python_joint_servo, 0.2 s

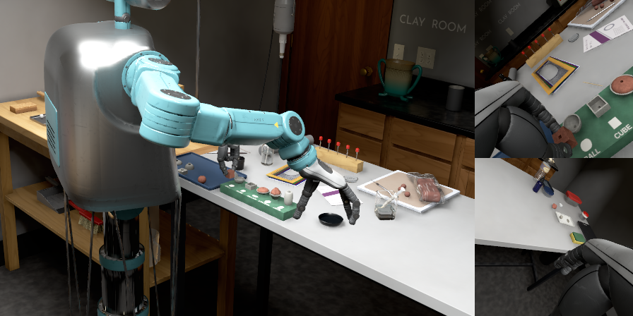R joints 77 108 -92 127 53 -52 58, 323 -504 222, 0 1 -100, 91 -42 0, 96, tips 15 -12 123, 21 106 124, 4 106 125. L joints 53 38 -94 121 10 -92 110, 384 146 74, 9 -4 -100, -93 -35 -7, 8, tips 15 -30 124, 15 -62 126, 7 -44 67. Torso joints 570. Base. Camera -394 -1588 829, 39 85 -35, 91 -41 4
right.servo_j([1.351, 1.890, -1.598, 2.213, 0.931, -0.912, 1.017])
right.gripper.move(0.096)
right.move_thumb(0.015, -0.012, 0.123)
right.move_index(0.021, 0.106, 0.124)
right.move_middle(0.004, 0.106, 0.125)
left.servo_j([0.922, 0.662, -1.639, 2.104, 0.181, -1.613, 1.917])
left.gripper.move(0.008)
left.move_thumb(0.015, -0.030, 0.124)
left.move_index(0.015, -0.062, 0.126)
left.move_middle(0.007, -0.044, 0.067)
torso.move(0.570)
base.move(0.000, 0.000, 0.000)

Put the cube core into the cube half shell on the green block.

right.servo_j([1.351, 1.891, -1.600, 2.215, 0.928, -0.911, 1.019])
left.servo_j([0.932, 0.555, -1.633, 1.981, 0.129, -1.571, 1.939])
left.gripper.move(0.000)
left.move_thumb(0.015, -0.036, 0.123)
left.move_index(0.016, -0.057, 0.124)
left.move_middle(0.007, -0.045, 0.067)
